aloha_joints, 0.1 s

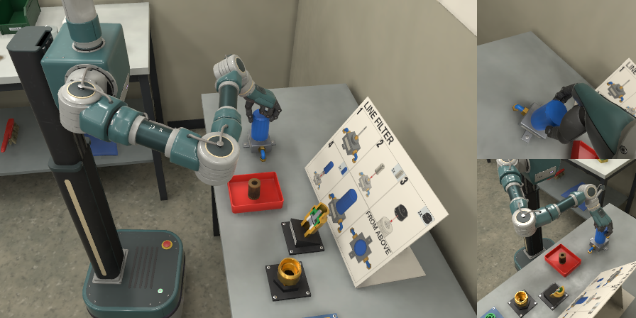R joints 78 20 -84 111 -135 87 -104, 504 87 117, -1 0 -100, 98 21 -1, 48, tips 14 16 124, 24 79 125, 7 78 125, -10 43 56, -22 42 51. Torso joints 728. Base. Camera 425 -958 968, 1 71 -70, 100 0 1
[1.362, 0.358, -1.457, 1.933, -2.363, 1.521, -1.814, 0.50, 0.014, 0.016, 0.124, 0.024, 0.079, 0.125, 0.007, 0.078, 0.125, -0.010, 0.043, 0.056, -0.022, 0.042, 0.051, 0.728, 0.000, 0.000, 0.000]

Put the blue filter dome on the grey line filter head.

[1.419, 0.186, -1.531, 1.817, -2.323, 1.845, -1.280, 0.35, 0.019, 0.058, 0.110, 0.021, 0.055, 0.120, 0.006, 0.057, 0.118, -0.010, 0.043, 0.056, -0.021, 0.041, 0.051, 0.729, 0.000, 0.000, 0.000]
